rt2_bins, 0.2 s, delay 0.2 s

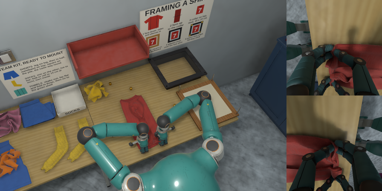R 348 -62 16, -1 0 -100, -100 -3 1, 0, tips 0 -7 142, 12 9 144, -12 10 145. L 351 63 16, -1 0 -100, 100 -1 -1, 0, tips 0 6 142, 12 -11 145, -12 -11 144. Base. Camera -262 344 1491, 53 -25 -81, -41 -91 1

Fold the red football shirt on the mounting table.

0 128 128 128 128 128 128 255 128 128 128 128 128 128 128 128 128 128 127 129 128 128 128 255 128 127 128 128 129 128 128 129 127 128 128 128
